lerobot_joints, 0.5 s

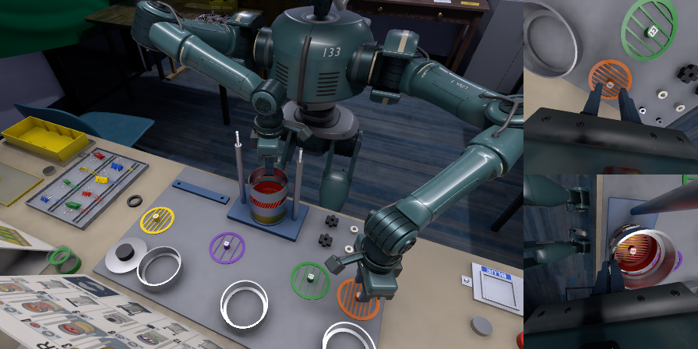R joints 116 16 -111 114 -71 68 -18, 343 -11 140, 0 1 -100, 95 31 0, 3. L joints 101 44 -117 83 -79 72 -31, 526 279 62, 0 0 -100, -92 -39 0, 30. Torso joints 348. Base. Camera 859 208 672, -64 -30 -70, -41 91 -2
{"right_j1.pos": 116.2, "right_j2.pos": 15.5, "right_j3.pos": -110.8, "right_j4.pos": 114.1, "right_j5.pos": -70.8, "right_j6.pos": 68.4, "right_j7.pos": -18.0, "right_grip.pos": 3, "left_j1.pos": 101.0, "left_j2.pos": 43.8, "left_j3.pos": -116.8, "left_j4.pos": 83.3, "left_j5.pos": -79.5, "left_j6.pos": 72.4, "left_j7.pos": -31.0, "left_grip.pos": 27, "t1.pos": 347.7, "forward.pos": 0.0, "left.pos": 0.0, "turn_left.pos": 0.0}

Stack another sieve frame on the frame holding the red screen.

{"right_j1.pos": 114.5, "right_j2.pos": 15.0, "right_j3.pos": -112.3, "right_j4.pos": 114.3, "right_j5.pos": -73.3, "right_j6.pos": 66.7, "right_j7.pos": -17.0, "right_grip.pos": 0, "left_j1.pos": 97.9, "left_j2.pos": 43.1, "left_j3.pos": -117.3, "left_j4.pos": 82.2, "left_j5.pos": -80.8, "left_j6.pos": 69.6, "left_j7.pos": -31.1, "left_grip.pos": 22, "t1.pos": 347.8, "forward.pos": 0.0, "left.pos": 0.1, "turn_left.pos": 0.0}
